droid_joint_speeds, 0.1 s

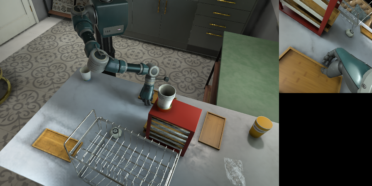R joints 75 2 -107 82 -124 85 -38, 502 121 16, -6 25 -97, 64 -73 -23, 12, tips 15 33 125, 24 61 125, 6 60 124, -10 40 66, -21 39 59. Torso joints 785. Base. Camera 1197 -304 947, -62 30 -73, 40 92 5

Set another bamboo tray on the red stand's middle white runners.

[0.00, 0.01, 0.00, 0.02, 0.00, 0.00, 0.01, 0.94, 0.000, -0.014, -0.004, 0.000, -0.012, -0.001, 0.000, -0.012, 0.000, 0.000, 0.000, 0.000, 0.000, 0.000, 0.000, 0.000, 0.000, 0.000, 0.00]
